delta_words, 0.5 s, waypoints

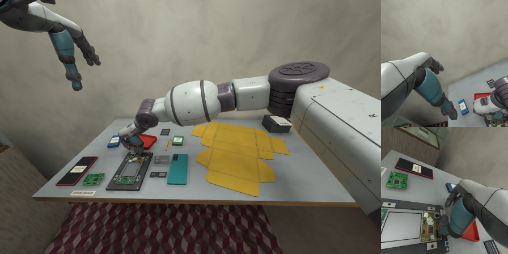R -276 418 465, -5 100 2, -90 -6 44, 14, tips 24 34 133, 26 82 135, 9 54 93. L -321 58 423, -7 94 34, 13 35 -93, 119, tips 22 14 152, 30 -130 154, 6 -130 154. Base. Camera 1248, 0 52 85, 100 0 0

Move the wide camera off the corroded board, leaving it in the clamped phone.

R right 7 up 9 near 8 tipaway 1 cw 33 close 1t500499500i500500500m500500500 L right 0 B500500500
